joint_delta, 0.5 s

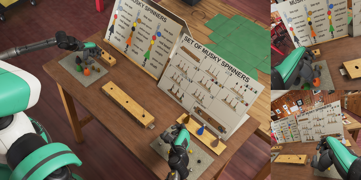R joints 61 88 -77 110 -44 17 -173, 490 -264 155, 12 81 -58, 99 -15 1, 11, tips 18 28 106, 18 65 107, 6 43 74, -10 40 66, -22 39 60. L joints 34 59 -34 101 56 -53 46, 554 271 83, 6 -36 -93, -99 -16 0, 10, tips 18 -30 107, 18 -65 108, 6 -44 74, -10 -41 66, -22 -39 59. Torso joints 311. Base. Camera -10 -590 1181, 42 43 -80, 72 -69 1

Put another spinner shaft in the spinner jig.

R500499500498502501498499t500500500i500499500m500500500r500500501l501500501 L593425498251588511300499t500500500i500500500m500500500r500500500l501500499 B500500500
